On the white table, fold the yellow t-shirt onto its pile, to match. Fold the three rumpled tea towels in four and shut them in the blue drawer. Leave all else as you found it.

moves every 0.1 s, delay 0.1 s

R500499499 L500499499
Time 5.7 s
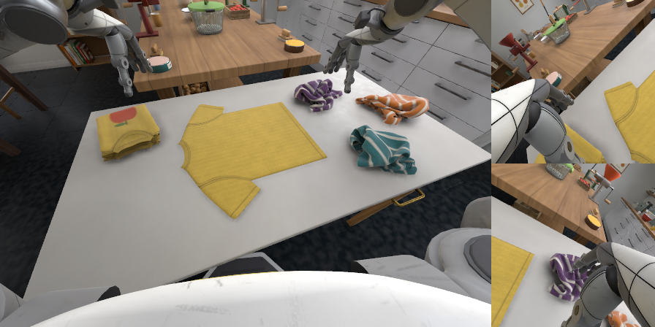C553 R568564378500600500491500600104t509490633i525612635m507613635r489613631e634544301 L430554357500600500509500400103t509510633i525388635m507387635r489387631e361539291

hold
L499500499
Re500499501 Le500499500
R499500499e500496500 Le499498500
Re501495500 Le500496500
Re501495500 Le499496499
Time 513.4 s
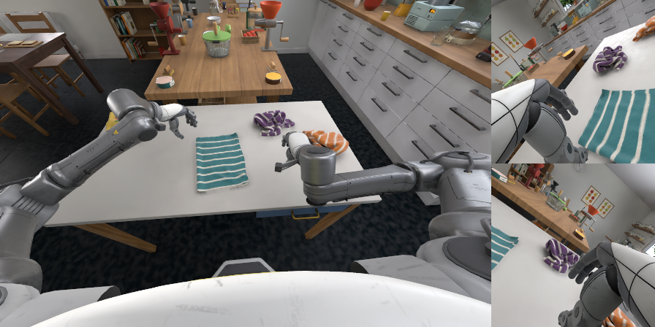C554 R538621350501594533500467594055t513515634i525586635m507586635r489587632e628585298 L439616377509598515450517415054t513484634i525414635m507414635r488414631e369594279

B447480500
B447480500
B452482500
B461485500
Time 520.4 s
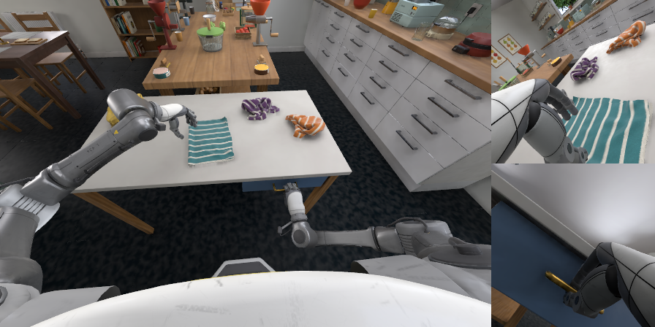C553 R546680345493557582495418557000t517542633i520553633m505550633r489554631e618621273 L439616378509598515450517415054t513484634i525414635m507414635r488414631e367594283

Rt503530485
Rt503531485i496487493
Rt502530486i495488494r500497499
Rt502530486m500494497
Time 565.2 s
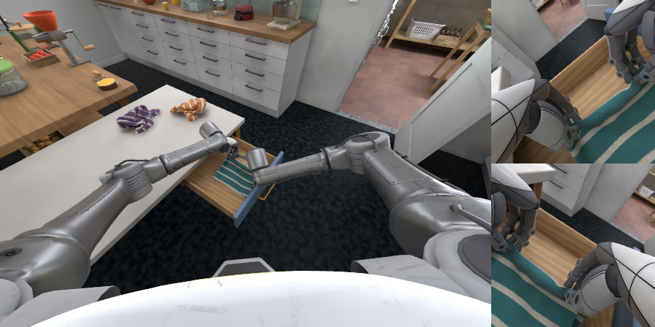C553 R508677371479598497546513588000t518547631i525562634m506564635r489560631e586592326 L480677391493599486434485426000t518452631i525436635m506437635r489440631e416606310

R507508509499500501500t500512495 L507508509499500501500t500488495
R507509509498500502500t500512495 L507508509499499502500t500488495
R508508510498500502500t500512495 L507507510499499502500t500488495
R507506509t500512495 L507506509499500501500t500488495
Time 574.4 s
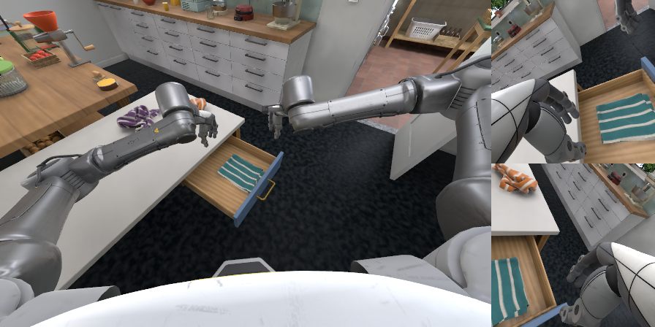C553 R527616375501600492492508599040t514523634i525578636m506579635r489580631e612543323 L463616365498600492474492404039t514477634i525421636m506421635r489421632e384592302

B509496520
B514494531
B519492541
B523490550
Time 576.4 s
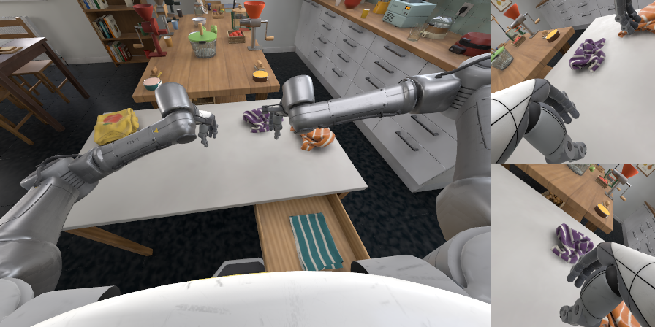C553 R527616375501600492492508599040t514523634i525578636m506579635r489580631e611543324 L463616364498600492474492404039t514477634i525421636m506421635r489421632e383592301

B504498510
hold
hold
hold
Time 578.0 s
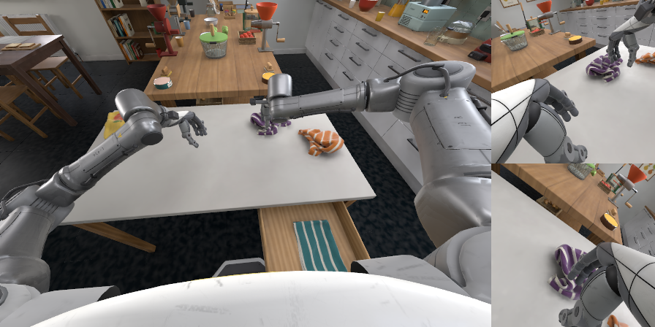C553 R521626402501600494497506600049t513518634i525583636m507583635r489584631e596551333 L453613364537593491482498402049t513482634i525417636m506416635r489416631e371599284

R494517520 L487497498499496486500
R496519518503501500500 L487497497499496486500
R497521516504501500500 L487497497499496487500
R497522513 L488497498499497488500
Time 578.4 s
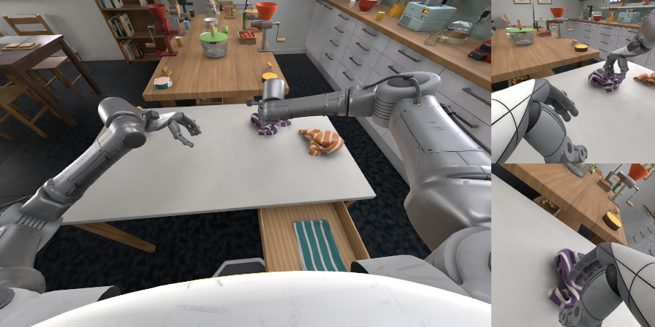C553 R518635412500600497499503600049t513518634i525583636m507584635r489584631e587560335 L448612363558581493488499401049t513482634i525417636m506416635r489416631e367604272

R497520511503500500500 L490498498499497489500
R499517508e488513502 L493499498499498491500
R500512505 L495498498500498494500
R500506501 L498498499500499497500
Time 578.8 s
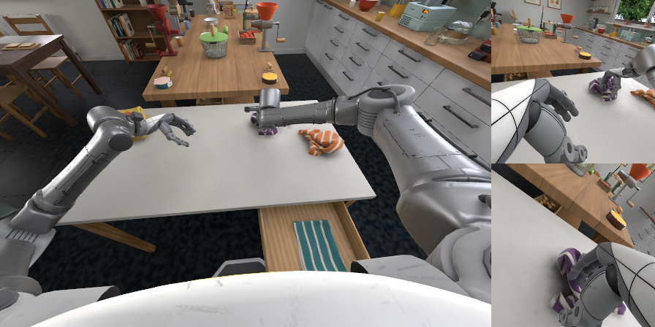C553 R517643417500600499500501600049t513518634i525583636m507584635r489584631e583565336 L444611363569572494491500400049t513482634i525417636m506416635r489416631e366606266

hold
hold
L501499498
hold
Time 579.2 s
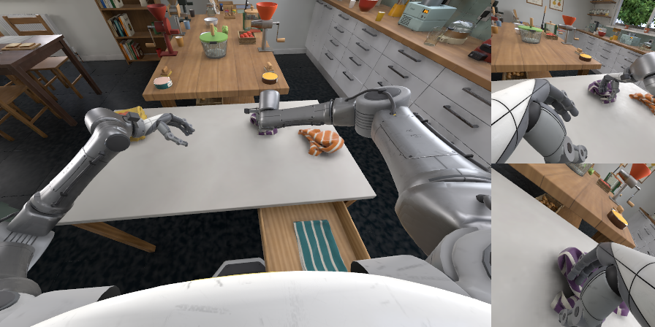C553 R517644417500600500500500600049t513518634i525583636m507584635r489584631e583566336 L443610362570571494492500400049t513482634i525417636m506416635r489416631e366606266

hold
R501502499500497500500t501504500i500496500m500496500r500496500
R501504498500494500500t501507499i500496499m500498499r500493500
R501507498501492500500t500502500i500498500m500499500r500499500
R501508497501491501500t500502500i500498500m500499500r500498500
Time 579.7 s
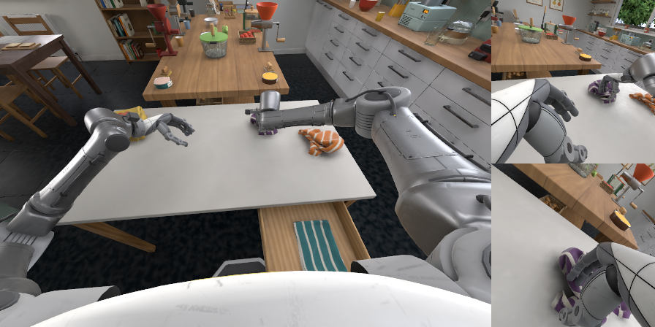C553 R517645417500600500494500600042t514522634i525580635m506581635r489580631e584566336 L444610362570571494492500400049t513482634i525417636m506416635r489416631e366606266

R501509497500490501500t500508499i500495499m500497500r500496500
R501509497500489500500t500501500i500499500m500499500r500499500
R501508497500490500500t500498500
R501507497500492501500i500503501
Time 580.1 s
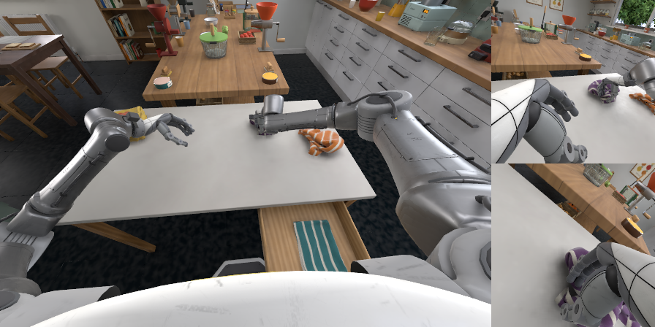C553 R517650417500600500479500598037t515526634i525577635m506580635r489578631e585568335 L443610362570571494492500400049t513482634i525417636m506416635r489416631e366606266

R501505498500493501500
R501504498500495500500i500501500
hold
hold
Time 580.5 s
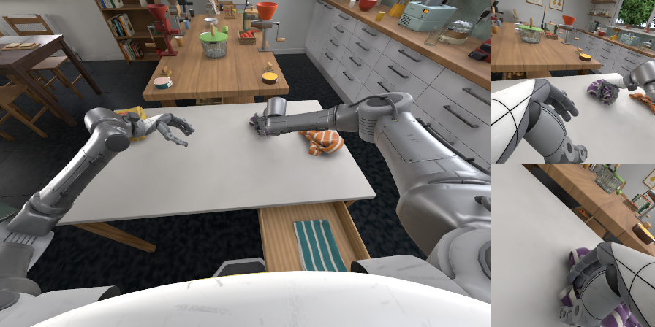C553 R517652416500600500470500595042t514522634i525580636m506580635r489580631e586569335 L443610362570571494492500400049t513482634i525417636m506416635r489416631e366606266

Rm500499500
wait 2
R500500499
R500502499
R501502499
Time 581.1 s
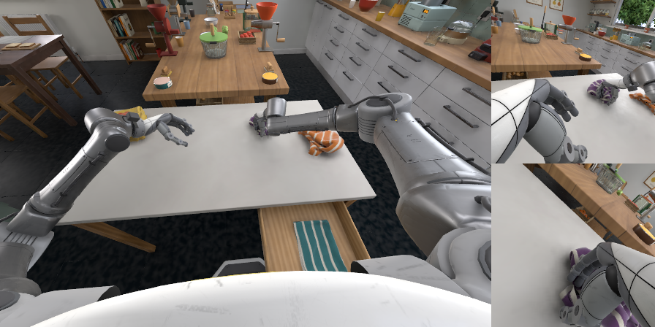C553 R517652416500600500470500595041t514522634i525580636m506579635r489580631e586569335 L443610362570571494492500400049t513482634i525417636m506416635r489416631e366606266

R501502499t500501500i500498500m500499500r500498500
Ri500499500m500500501r500496500
Rt500506499i500496499m500499500r500495500
Rt500500501i500498500r500499500
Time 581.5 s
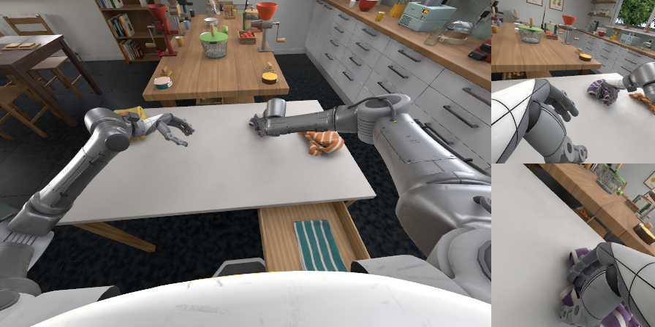C553 R517653416500600500470500595039t514524634i525578635m506579635r489577632e586570335 L443610363570571494492500400049t513482634i525417636m506416635r489416631e366606266

Rt500501500i500499500r499500500
R501501498t500507499i500496500m500497500r500497500
R501502498t501512498i499493499m500496500r500495500
Rt501516496i499490498m500494499
Rt501515496i499490498m500494499r500496500
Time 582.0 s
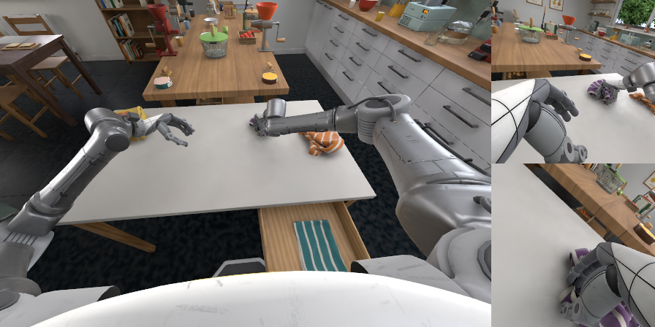C553 R517653416500600500470500595028t515530633i525573635m506576634r489574632e586570335 L444610363570571494492500400049t513482634i525417636m506416635r489416631e366606266

Rt500511497m500494499r500496500
Rt499504499m500496500r500496500
R501501499t498497502i500500501m500498501r500496500
Rt498494502i501502501r500497500
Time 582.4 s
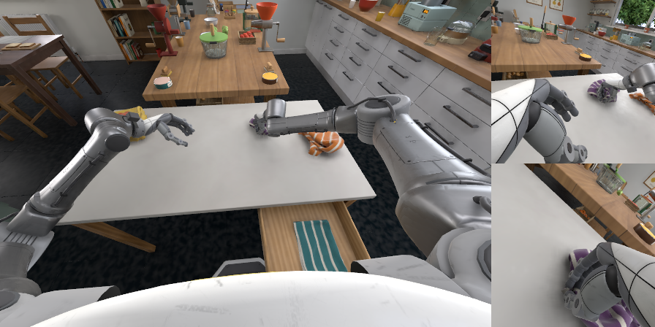C553 R517653416500600500470500595007t518544630i524564633m506569633r489568632e586570335 L444610363570571494492500400049t513482634i525417636m506416635r489416631e366606266

R501502499t498493502r500497500
Rt498495502i501502501r500497500
R501502498t499496502i500502501m500500501
Rt499497501
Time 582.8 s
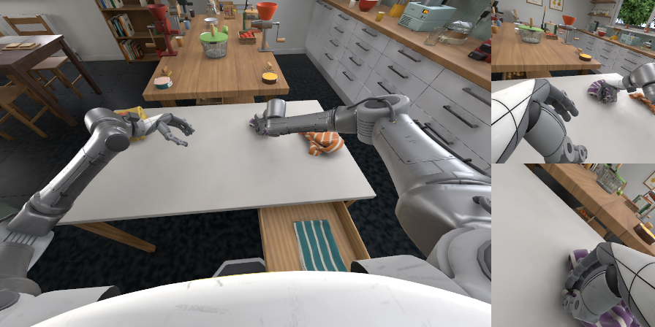C553 R517653417500600501470500595013t516537632i525565634m506568634r489565632e585570335 L443610363570571494492500400049t513482634i525417636m506416635r489416631e366606266

Rt499496501i500503501m500501501r500501499
Rr500503499
Rt499499500i500501500m500502501r500501500
Rt500507498i500497499m500499500r500498500
R501502499t501514496i499493498m500497500
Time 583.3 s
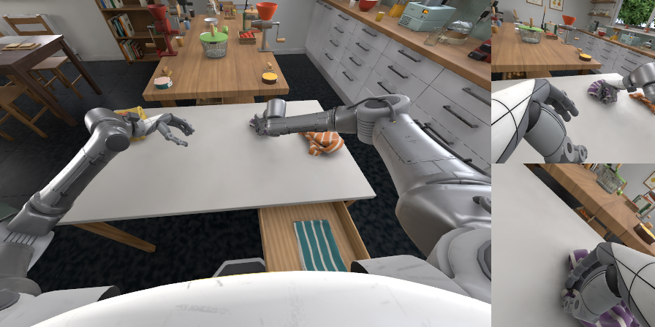C553 R517653417500600500470500595014t516537633i524565634m506568634r489566631e585570335 L443610363570571494492500400049t513482634i525417636m506416635r489416631e366606266

Rt501516495i499492497m500497499
Rt500511496i499494498
Rt500507498m500498500r500498500
Rt499507498
R501501498t499507498i500495499
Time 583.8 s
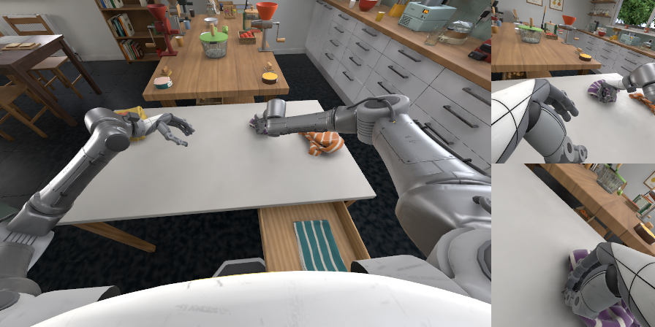C553 R517653416500600500470500595001t518547630i524561633m506565633r489564631e585570335 L444610363570571494492500400049t513482634i525417636m506416635r489416631e366606266

R501502498t500507497i500494498m500498500r500498500
Rt500508497i500493498m500498500
Rt500508497i499493498m500498500
Rt500508497m500498500
Rt500508497r500499500
Rt500509497i499493498m500498500
Rt500509497r500498500
Rt500509497i499492498m500498500
Rt500510496
Rt500510496m500497499r500498500
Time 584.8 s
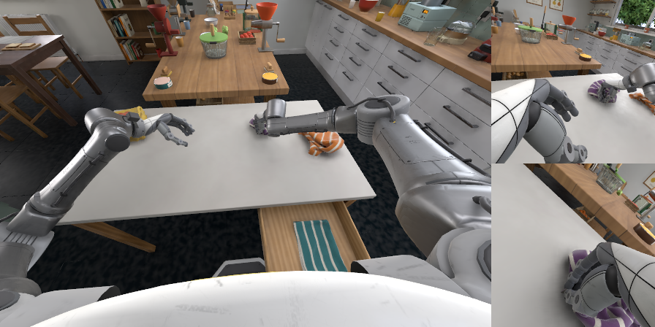C553 R517653417500600500470500595000t518547631i524560634m506561633r489559632e585570335 L443610363570571494492500400049t513482634i525417636m506416635r489416631e366606266

Rt500511496i499491497
R501502498t500511496
Rt500511496m500498500
Rt500511496
R501499499500500500500t500511496m500497500r500499500
R500498498t500511495m500497499
R499496497t500512495i498490496r500498500
R498491496t501512495m500497499
R498486496t501512495
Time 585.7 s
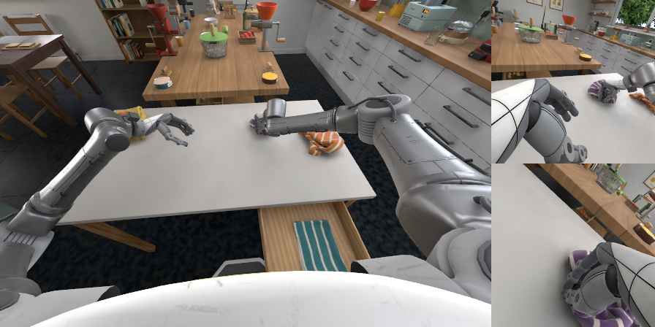C553 R516652416500600500470500595000t518547632i524560635m506561634r489558632e586569334 L444610362570571494492500400049t513482634i525417636m506416635r489416631e366606266

R498484496t501512495
R499485496t501512495
R499487497t501512495
R499488497t501512495
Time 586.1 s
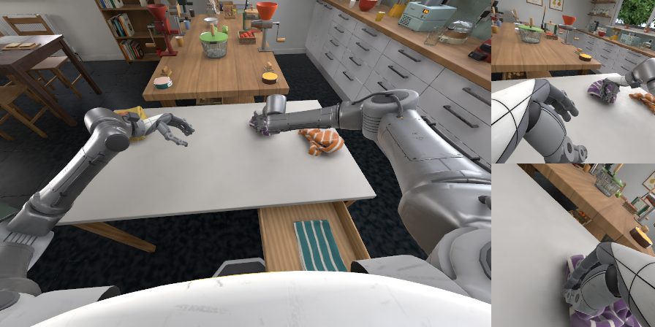C553 R516646415500600501470499595000t518547632i524560635m506560634r489557632e588566335 L443610362570571494492500400049t513482634i525417636m506416635r489416631e366606266

R499490497t501512495
R500492498t501512495
Rt501512495
Rt501512495
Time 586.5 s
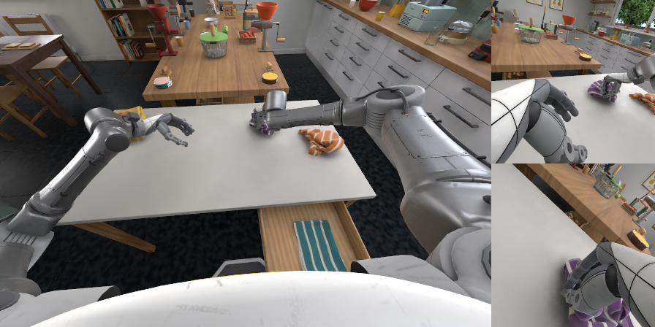C553 R515643414500600500470500595000t518547632i524560635m506560634r489557632e588564335 L443610362570571494492500400049t513482634i525417636m506416635r489416631e366606266

Rt501512495
Rt501512495
Rt501512495
Rt501512495
Rt501512495
R501499498t501512495
Rt501512495
Rt501512495
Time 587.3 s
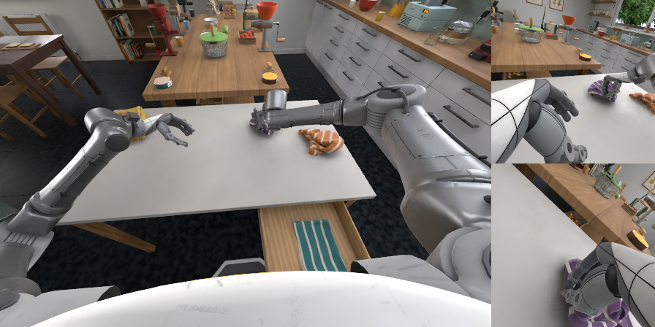C553 R515643414500600500470500595000t518547632i524560635m506560634r489557632e588564335 L444610362570571494492500400049t513482634i525417636m506416635r489416631e366606266

Rt501512495
Rt501512495
Rt501512495
R500492497499500502500t501512495
R499483495499500504500t501512495
R498473492498500507500t501512495e510484498
R497466490497501509500t501512495e511480498
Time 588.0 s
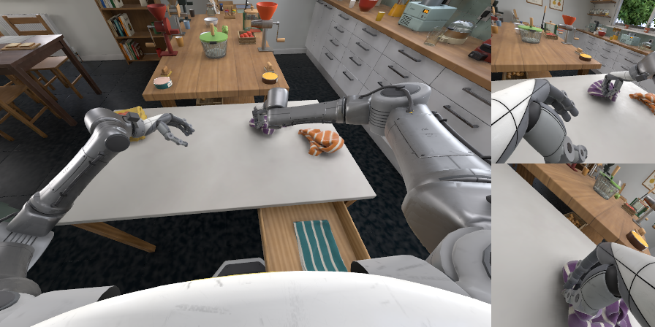C553 R514638412496600499470500595000t518547632i524560635m506560634r489557632e592560334 L444610362570571494492500400049t513482634i525417636m506416635r489416631e366606266

R496462489497501510500t501512495e511480498
R495463489497501510500t501512495
R495464489497501509500t501512495
R495464489497501509500t501512495
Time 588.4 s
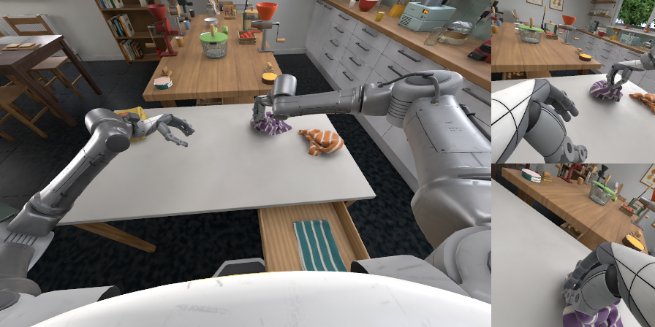C553 R512623408482598496472499596000t518547632i524560635m506560634r489557632e598553332 L443611362570571494492500400049t513482634i525417636m506416635r489416631e366606266

R495464489497500510500t501512495
R495463489496500510500t501512495
R495464488496501510500t501512495e508482495
R494464488497502510500t501512495
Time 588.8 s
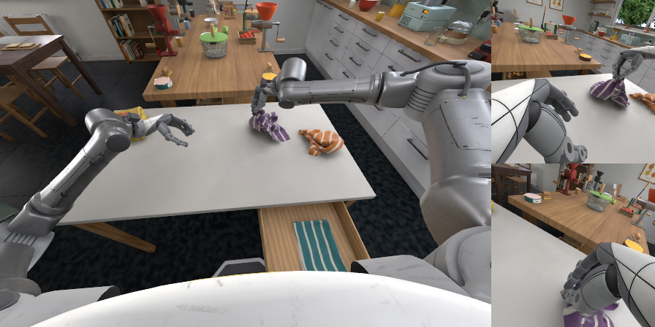C553 R508608404468594491473500596000t518547632i524560635m506560634r489557632e603546329 L443611362570571494492500400049t513482634i525417636m506416635r489416631e365607266

R494465488498502510500t501512495
R493465487497501510500t501512495
R493466487497501510500t501512495
R493465487497501511500t501512495
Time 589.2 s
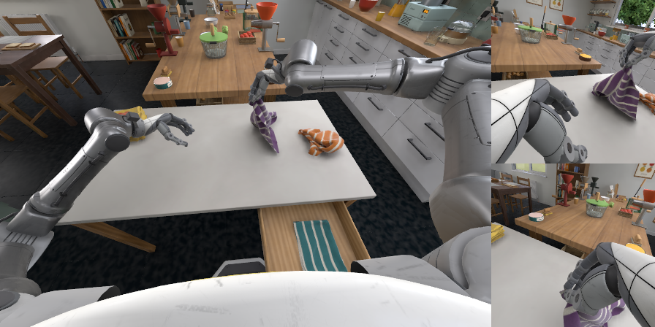C553 R505594399456589489475499597000t518547632i524560635m506560634r489557632e607542327 L443610362570571494492500400049t513482634i525417636m506416635r489416631e365606266

R492465486498501511500t501512495
R492465487498502510500t501512495
R492466487497502510500t501512495e504490496
R492466487497501511500t501512495
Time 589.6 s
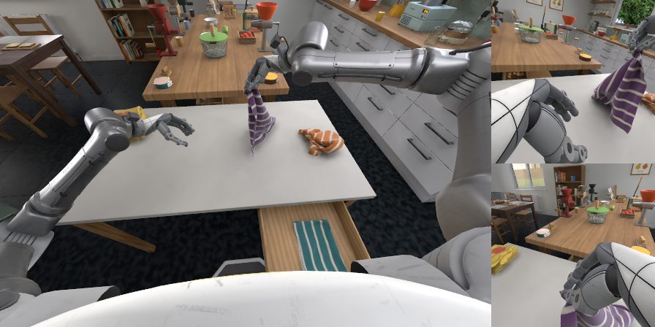C553 R501579394442581488478499598000t518547632i524560635m506560634r489557632e610539324 L443610363570571494492500400049t513482634i525417636m506416635r489416631e365606266

R492465487497501511500t501512495
R492465488497502510500t501512495
R493466489498502510500t501512495
R493466489498501510500t501512495
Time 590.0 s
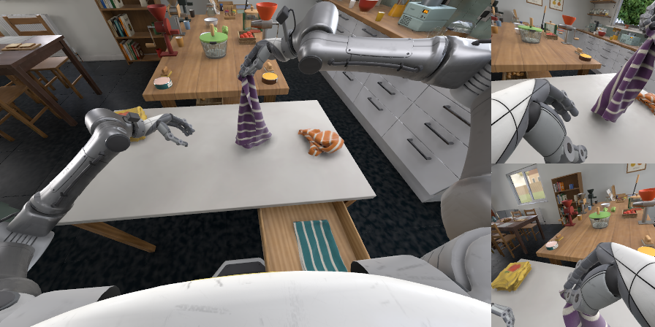C553 R497563389429569486481500598000t518548632i524560635m506560634r489557632e613535321 L443611363570571494492500400049t513482634i525417636m506416635r489416631e365606266

R493465489498501510500t501512495e502493497
R493464490499502509500t501512495e500491498
R493464490499502509500t501512495i499489496
R493464490499502509500t500512495
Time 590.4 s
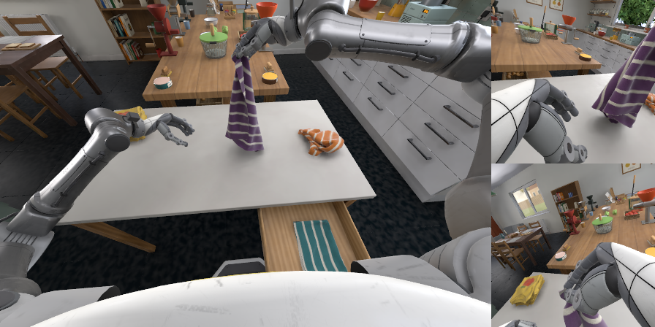C553 R493547385420558487483499599000t518548632i524560635m506560634r489557632e614532320 L443610363570571494492500400049t513482634i525417636m506416635r489416631e365606266

R493464491499502509500t500512495
R493464491498502509500t501512495
R493464491498502509500t501512495
R494464491499502509500t501512495
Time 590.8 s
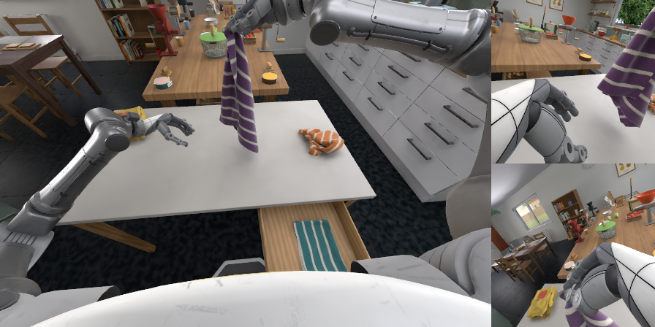C553 R490534382413548488486500599000t518548632i525560635m506560634r489557632e614531320 L443610363570571494492500400049t513482634i525417636m506416635r489416631e365606266

R494466492499502508500t501512495e497494501
R495470493499502507500t500512495r500499500
R496476495500501506500t500512495
R497482496500501504500t500511495
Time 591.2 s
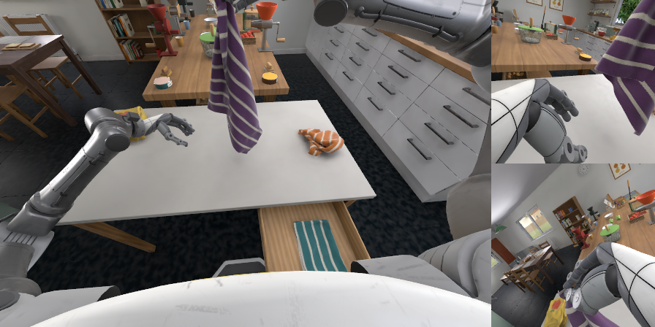C553 R487518379408537490490500599000t518549632i525560635m506560634r489556632e612528320 L443610363570571494492500400049t513482634i525417636m506416635r489416631e365606266

R499490497t500511495
R500496498500500501500t500511495
Rt500511496m500497499
R501500499500500501500t500510496
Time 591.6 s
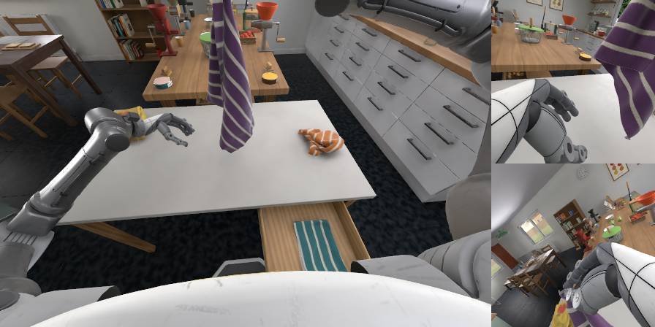C553 R486514379407534491490500600000t519549631i525560635m506560634r489556632e612528321 L443610363570571494492500400049t513482634i525417636m506416635r489416631e366606266

Rt500510496
R500499498t500510496i498488496m500498499
Rt500510496
Rt500510496
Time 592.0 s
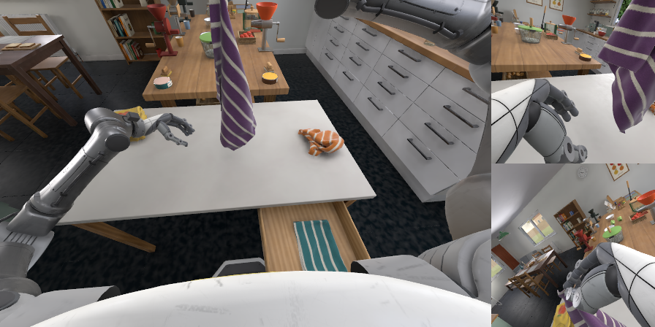C553 R486514379406534491490500600000t519550631i526560635m506558633r489556632e612528320 L443610363570571494492500400049t513482634i525417636m506416635r489416631e365606266

Rt500510496m500498500r500499500
Rt500509496
Rt500509496
Rt500510496i496488495
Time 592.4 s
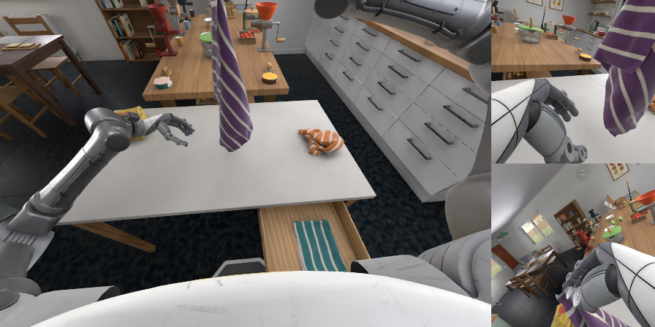C553 R486514379406534491490500600000t519552631i526560636m507557634r489555632e612528321 L443610363570571494492500400049t513482634i525417636m506416635r489416631e366606266

Rt500510496r500499500
Rt500510496
Rt500510496i498487495m500498499
Rt500510496
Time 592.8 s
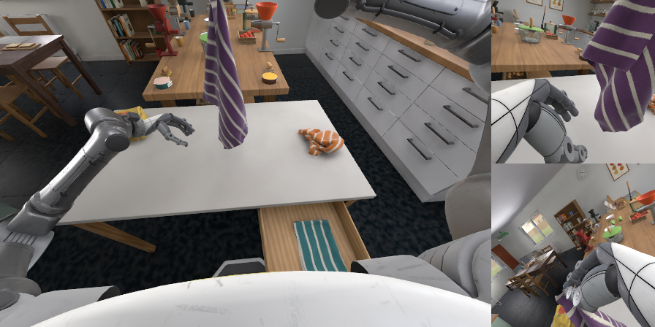C553 R486514379406534491490500600000t519552631i525560636m507557634r489554632e612528321 L443610363570571494492500400049t513482634i525417636m506416635r489416631e365606266

Rt500510496
Rt500510496
Rt500510496m500497499
Rt500510496r500499500
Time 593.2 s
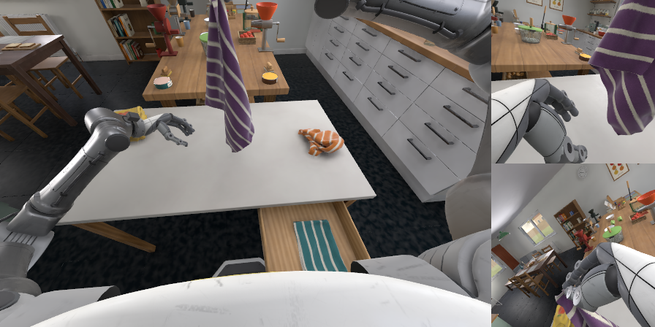C553 R486514379406534491490500600000t519553631i526560636m507557634r489554632e612528321 L443610363570571494492500400049t513482634i525417636m506416635r489416631e365606266

Rt500510496i496486495
Rt500510496
Rt500510495
Rt500511495m499497499r500499500
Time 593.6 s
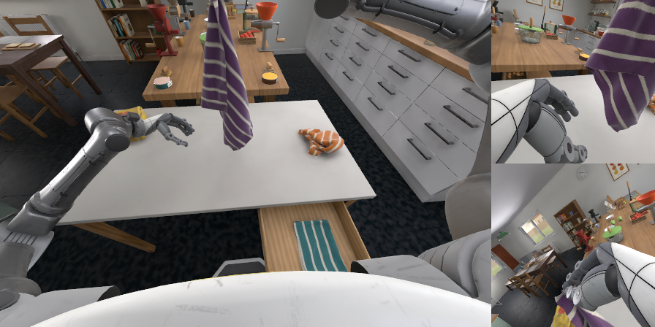C553 R486514379406534491490500600000t519552632i526560636m507557634r489553632e612528321 L443610363570571494492500400049t513482634i525417636m506416635r489416631e365606266

Rt500511495
Rt500512495
Rt500512495
Rt500512495
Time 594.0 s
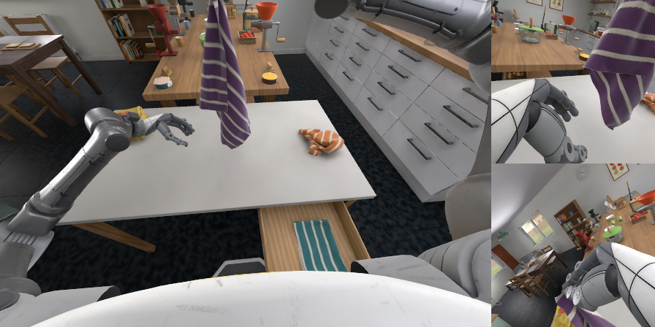C553 R486514379406534491490500600000t519552632i526560636m506556634r489552632e612528321 L443610363570571494492500400049t513482634i525417636m506416635r489416631e365606266

Rt501512495i497486495
Rt501512495
Rt501512495m500497499
Rt501512495i496486495r500499500
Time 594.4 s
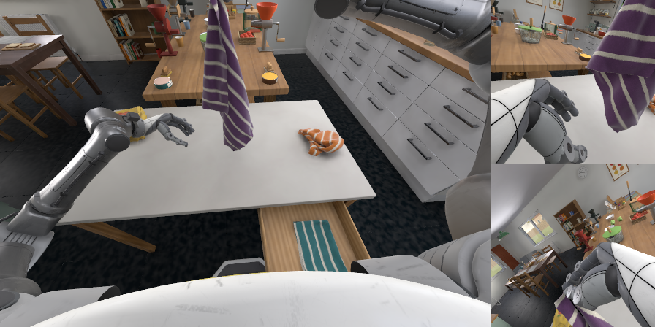C553 R486514379406534491490500600000t519552632i526559636m506556634r489552632e612528321 L443610363570571494492500400049t513482634i525417636m506416635r489416631e365606266

Rt501512494i496486494
Rt501512494i496485494
Rt501513494m500497498r500503500
Rt501513494
